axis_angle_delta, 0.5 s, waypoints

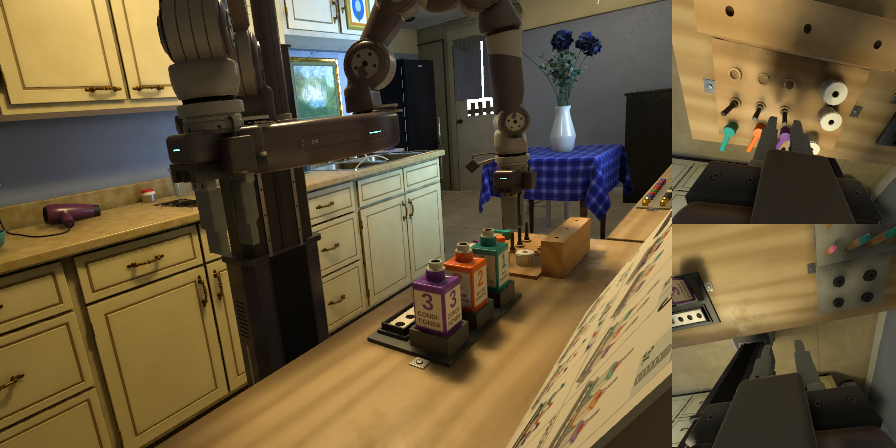R 285 -372 229, -1 1 -100, 1 -100 -1, 30. L 326 320 79, 0 -1 -100, 1 -100 1, 21. Base. Camera 715 -634 347, -69 69 -23, 72 68 -11

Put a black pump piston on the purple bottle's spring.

right position: 0.0 -0.1 0.0
left position: -0.1 -0.2 -3.1; rotation: 0.56 -0.11 0.82 0.6
base: 0.0 0.0 0.0
